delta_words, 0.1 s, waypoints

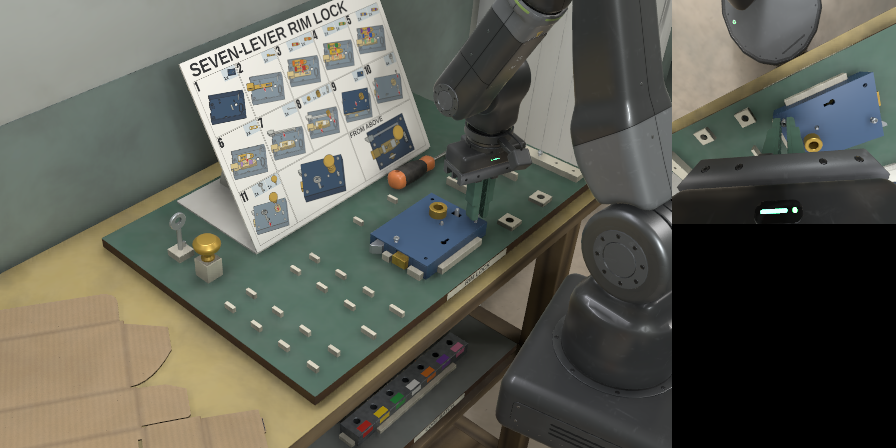R 234 802 1089, 0 100 -1, -89 0 -45, 7. Base. Camera 1694, 1 61 79, 100 -2 0

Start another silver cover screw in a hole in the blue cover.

R down 8 cw 2 close 7 B500500500
